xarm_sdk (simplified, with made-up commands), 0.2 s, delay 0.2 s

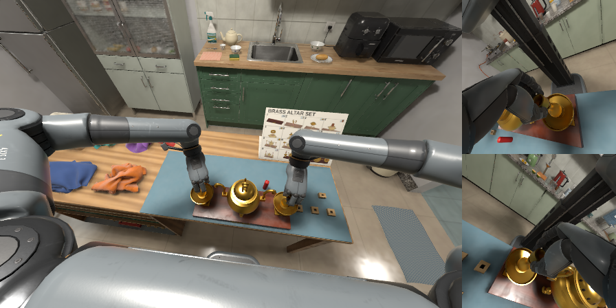R 380 -198 207, 0 0 -100, -99 11 0, 23, tips 17 27 123, 25 66 125, 6 66 124, -13 42 57. L 386 167 207, -1 -2 -100, 88 47 -2, 23, tips 17 -27 123, 25 -68 124, 6 -65 124, -13 -42 57. Base. Camera 125 8 772, 60 7 -80, 11 -99 0
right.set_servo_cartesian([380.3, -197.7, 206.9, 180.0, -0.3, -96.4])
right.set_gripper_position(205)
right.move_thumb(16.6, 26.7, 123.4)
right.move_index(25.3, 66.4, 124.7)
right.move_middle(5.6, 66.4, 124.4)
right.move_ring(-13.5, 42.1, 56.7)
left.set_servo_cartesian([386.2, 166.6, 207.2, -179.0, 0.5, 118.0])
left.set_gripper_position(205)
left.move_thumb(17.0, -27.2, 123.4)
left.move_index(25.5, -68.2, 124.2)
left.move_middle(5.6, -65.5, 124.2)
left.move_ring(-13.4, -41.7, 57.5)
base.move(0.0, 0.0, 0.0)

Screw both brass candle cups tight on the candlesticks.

right.set_servo_cartesian([378.6, -196.2, 207.0, 179.9, 0.0, -145.4])
right.set_gripper_position(75)
right.move_thumb(17.6, 36.1, 121.4)
right.move_index(24.3, 59.9, 122.7)
right.move_middle(5.6, 61.5, 122.9)
right.move_ring(-13.4, 42.4, 56.2)
left.set_servo_cartesian([384.1, 166.1, 206.9, -179.2, 0.4, 69.1])
left.set_gripper_position(73)
left.move_thumb(17.3, -37.9, 120.8)
left.move_index(25.5, -64.4, 123.3)
left.move_middle(5.6, -60.6, 122.3)
left.move_ring(-13.3, -41.8, 57.3)
